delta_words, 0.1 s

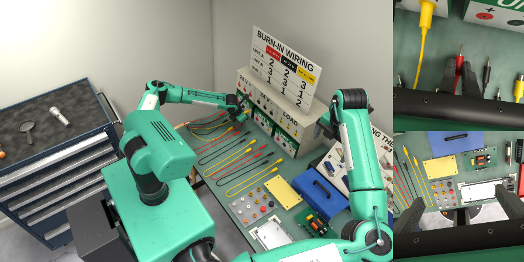R 394 788 601, 0 100 0, 50 0 -86, 110. L 172 1165 1083, 35 92 20, 51 0 -86, 11. Base. Camera 2004, -5 75 66, 100 7 0

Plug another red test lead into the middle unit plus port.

R right 1 tipaway 0 L right 23 up 10 near 8 tipaway 0 close 4 B500500500
